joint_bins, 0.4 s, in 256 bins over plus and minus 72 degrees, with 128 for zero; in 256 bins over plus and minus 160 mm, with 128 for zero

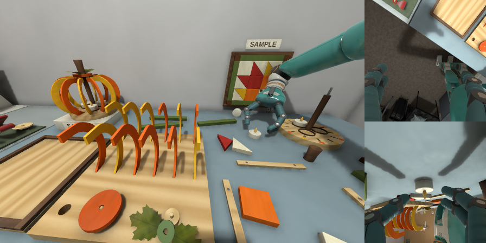R joints 65 65 -86 33 147 -103 131, 411 -442 20, -31 69 -65, -92 -39 3, 55, tips 0 -37 146, 12 36 146, -12 35 146. L joints 107 110 -70 124 -61 101 -49, 298 371 316, 0 0 -100, 0 -100 0, 126, tips 0 75 145, 12 -74 147, -12 -74 147. Torso joints 475. Base. Head -25 29. Camera 189 -38 235, 79 -38 -48, -43 -90 0

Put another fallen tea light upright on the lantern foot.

142 149 109 173 127 162 140 112 128 128 128 128 128 128 128 128 128 127 128 127 128 128 128 128 255 128 128 128 128 128 128 128 128 128 129 128 128 128 128 128
